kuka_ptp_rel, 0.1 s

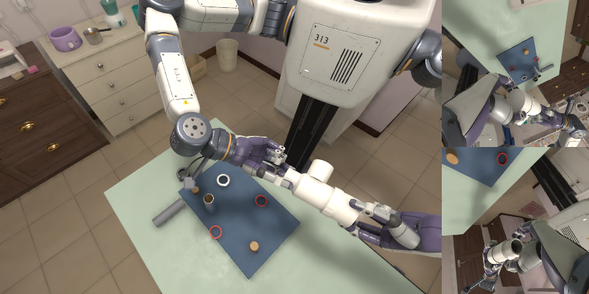R joints 110 29 -120 90 0 61 -47, 492 49 1121, -1 100 -1, -71 -1 -70, 54, tips 15 12 124, 24 81 126, 7 81 126, -10 40 66, -22 39 60. L joints 49 59 -33 106 117 -81 129, 490 170 1121, 0 -100 0, 0 0 100, 47, tips 16 -15 124, 24 -78 125, 6 -77 125, -10 -43 56, -22 -42 51. Torso joints 709. Base. Camera 720 55 1529, -44 -35 -83, -57 82 -4

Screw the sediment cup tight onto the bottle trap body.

R: PTP_REL {A1 0.19, A2 0.20, A3 0.03, A4 0.58, A5 -0.57, A6 -0.90, A7 -0.32}
R: GRIP(31.8)
R: SET_thumb({thumb_x 0.0, thumb_y 4.5, thumb_z 0.0})
R: SET_index({index_x 0.0, index_y -4.9, index_z 0.0})
R: SET_middle({middle_x 0.0, middle_y -4.9, middle_z 0.0})
L: GRIP(32.7)
L: SET_thumb({thumb_x -1.4, thumb_y 0.1, thumb_z 0.1})
